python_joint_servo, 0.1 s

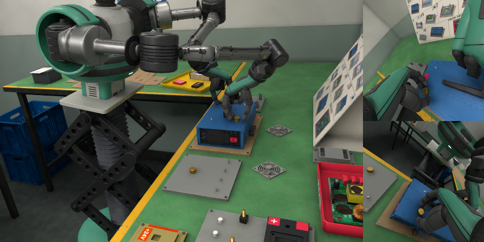R joints 94 10 -98 54 121 -105 -129, 487 -40 90, 0 1 -100, -100 9 0, 25, tips 15 26 125, 24 67 126, 6 65 124, -10 40 66, -22 39 59. L joints 102 30 -108 124 63 -106 144, 403 96 87, 1 0 -100, -64 -77 -1, 26, tips 15 -26 124, 24 -68 125, 6 -68 125, -10 -40 66, -22 -39 60. Torso joints 241. Base. Camera 680 -938 492, -36 84 -41, 93 36 -8
right.servo_j([1.633, 0.168, -1.704, 0.935, 2.104, -1.835, -2.257])
right.gripper.move(0.025)
right.move_thumb(0.015, 0.026, 0.125)
right.move_index(0.024, 0.067, 0.126)
right.move_middle(0.006, 0.065, 0.124)
right.move_ring(-0.010, 0.040, 0.066)
right.move_little(-0.022, 0.039, 0.059)
left.servo_j([1.774, 0.517, -1.881, 2.156, 1.092, -1.844, 2.520])
left.gripper.move(0.026)
left.move_thumb(0.015, -0.026, 0.124)
left.move_index(0.024, -0.068, 0.125)
left.move_middle(0.006, -0.068, 0.125)
left.move_ring(-0.010, -0.040, 0.066)
left.move_little(-0.022, -0.039, 0.060)
torso.move(0.241)
base.move(0.000, 0.000, 0.000)

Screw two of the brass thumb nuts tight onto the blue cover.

right.servo_j([1.651, 0.102, -1.740, 0.905, 2.034, -1.911, -2.448])
right.gripper.move(0.027)
right.move_thumb(0.015, 0.025, 0.125)
right.move_index(0.024, 0.068, 0.125)
right.move_middle(0.007, 0.068, 0.126)
right.move_ring(-0.010, 0.040, 0.065)
right.move_little(-0.021, 0.039, 0.059)
left.servo_j([1.827, 0.436, -1.916, 2.055, 1.275, -1.863, 2.720])
left.move_index(0.023, -0.068, 0.125)
left.move_ring(-0.010, -0.040, 0.065)
left.move_little(-0.021, -0.039, 0.059)
torso.move(0.240)
